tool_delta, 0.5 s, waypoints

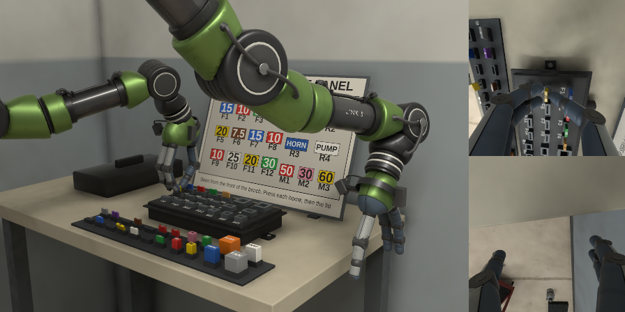R 239 371 844, 0 100 0, 66 0 75, 126, tips 0 -75 146, 12 74 147, -12 74 147. L -128 308 1109, -9 99 -8, 69 12 72, 9, tips 0 13 145, 12 -14 147, -12 -13 146. Base. Camera 376, 0 22 98, 100 1 0

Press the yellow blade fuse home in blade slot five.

R500500500500500500500 L500496484486499491502t500502501i500500500m500499500 B500500500
